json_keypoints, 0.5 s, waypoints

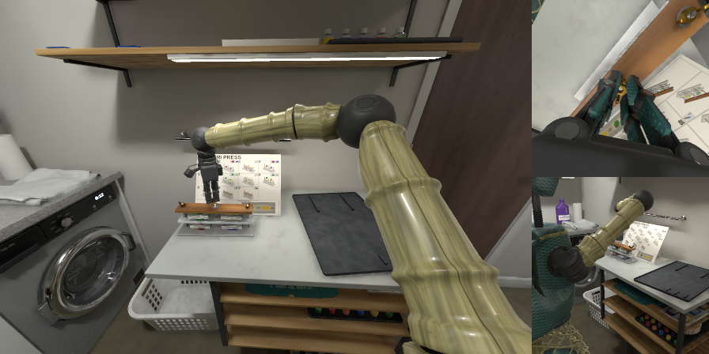R 777 84 165, 1 1 -100, 97 24 1, 12. Base. Camera 141 -18 539, 89 -16 -43, -18 -98 0
{"arm": {"points": [776.7, 82.4, 285.1, 761.8, 80.2, 165.0, 792.8, 87.9, 165.3]}, "base": [0.0, 0.0, 0.000]}

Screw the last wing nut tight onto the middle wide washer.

{"arm": {"points": [777.9, 75.9, 271.1, 765.2, 74.0, 151.0, 791.9, 80.3, 151.2]}, "base": [0.0, 0.1, 0.000]}
